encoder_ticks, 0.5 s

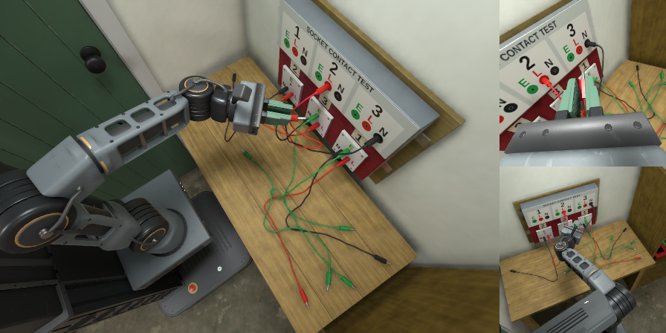R joints -14 -11 120 -91 55 -65, 493 -54 1089, 72 -67 -17, -69 -71 -15, 12. Torso joints 315. Base. Camera 294 -270 1541, 15 33 -93, 82 -56 -7
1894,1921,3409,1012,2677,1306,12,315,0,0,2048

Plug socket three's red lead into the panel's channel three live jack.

2203,1919,3346,789,2060,1285,0,315,0,0,2048
